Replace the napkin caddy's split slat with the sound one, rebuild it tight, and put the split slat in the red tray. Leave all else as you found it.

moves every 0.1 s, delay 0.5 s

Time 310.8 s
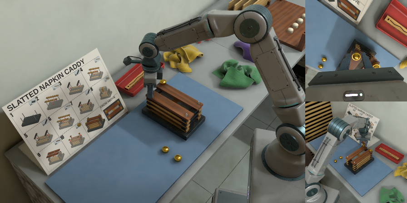C547 R499740486500600500483500599035e574643462

R500500499500444501500
R501500500501443501500
R501500500501443500500e507512518
R500500500501443500500
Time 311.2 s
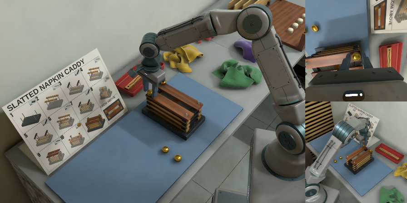C547 R499740486500600500421500562035e576645467

R499500501500443501500
R500499500500443501500
R500500500501447501500
R500500500501467500500
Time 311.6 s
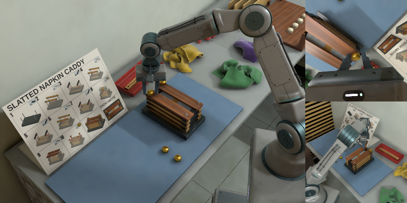C547 R499740486500600500401500483035e579648473

R500500500500488500500
hold
hold
R501500500500504500465
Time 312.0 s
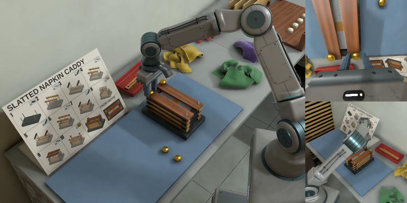C547 R499740486500600500446500416035e582654481

R500500500500511500500
R500500500500529499500
R500500500499546499500e496491489
R500500500499555499500
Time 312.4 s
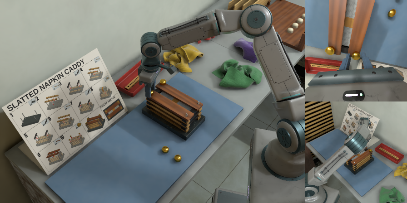C547 R499740486500600500464500407035e582656483

R500500500499557499500
R500501500500557499500
R500501500500557499500
R500501500500557499500e494491485
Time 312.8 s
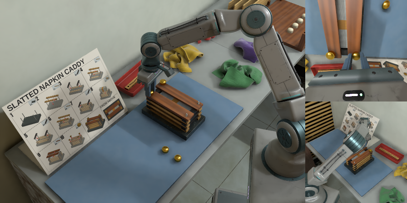C547 R499740486500600500438500421024e582654481

R500501500499557499500
R500501500499557499500
R500501500499557499500
R500501500499556499500
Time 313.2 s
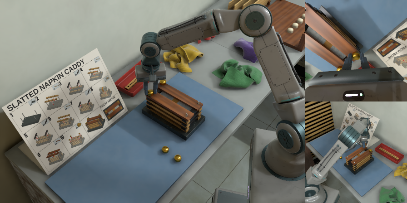C547 R499740486500600500400500493024e579649474

R500501500499556499500
R500501500499557499500
R500501500499557499500e493497488
R500501500499557499500
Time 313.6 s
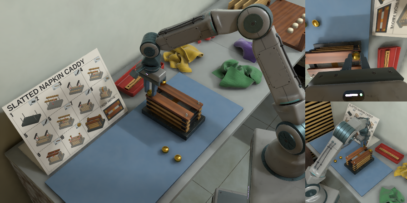C547 R499740486499600500428499569024e577645468

R500501500499557500500
R500501500499557500500
R500502500499557500500
R500502500499556500500
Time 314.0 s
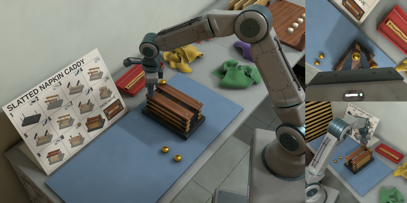C547 R499740486500600501513499599024e573642459

R500502500499556500500
R500502500499557500500e494500491
R500502500499557500500
R500502500499557500500
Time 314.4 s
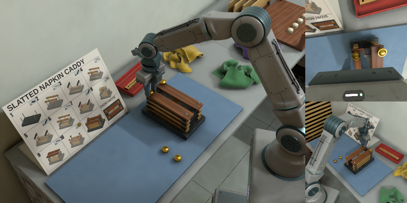C547 R499740486500600501582500557024e569641453

R500502500499557500500
R500502500499557500500
R500502500499553500500
R500502500500533500500
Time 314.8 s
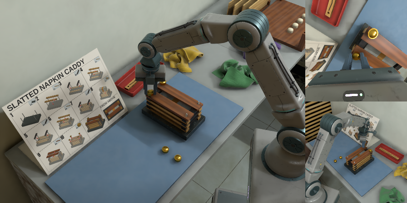C547 R499740486500600501599500487024e567641449

R500502500500512500500
hold
hold
R500502500500496500511
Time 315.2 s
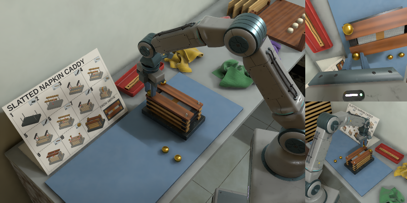C547 R499740486500600500558500418024e564641444

R500502500500489500500
R500502500500470500500
R500500500500453500500
R500499500500445500500e509500515
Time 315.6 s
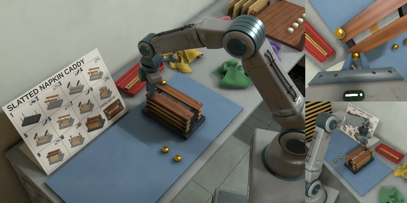C547 R499740486500600500540500408024e563641441

R500500500501443500500
R500500500501443500500
R500500500500443500500
R500500500500443500500
